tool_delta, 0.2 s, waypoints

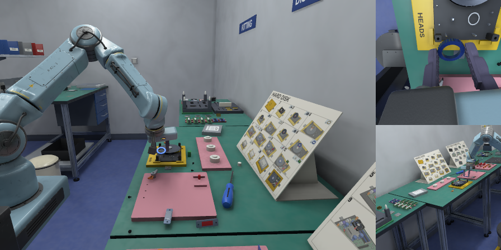R -119 329 778, -2 93 36, 97 -6 23, 35. Base. Camera 1219, 0 29 96, 100 0 0

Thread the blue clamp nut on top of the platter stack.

R515512500502493467491 B499500500
